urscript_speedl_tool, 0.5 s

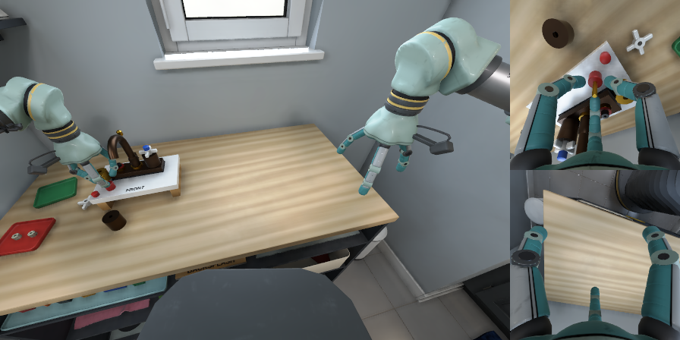R 277 308 334, 0 100 0, -100 0 -1, 142, tips 0 -82 147, 71 41 147, -71 41 147. L -453 401 385, 3 100 1, -99 3 -13, 33, tips 0 25 147, 21 -13 147, -21 -12 147. Base. Camera 510, 0 69 72, 100 0 0

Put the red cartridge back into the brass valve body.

speedl(in_tool([0.000, 0.000, 0.000, 0.00, 0.00, 0.00]), a=5) # right
rq_move(0) # right
set_thumb([0.000, 0.000, 0.000]) # right
set_index([0.000, 0.000, 0.000]) # right
set_middle([0.000, 0.000, 0.000]) # right
speedl(in_tool([0.000, 0.001, 0.022, 0.00, 0.01, 0.03]), a=5) # left
rq_move(243) # left
set_thumb([0.000, -0.019, -0.004]) # left
set_index([-0.020, 0.013, -0.005]) # left
set_middle([0.018, 0.011, -0.005]) # left
set_base([0.000, 0.000, 0.000])
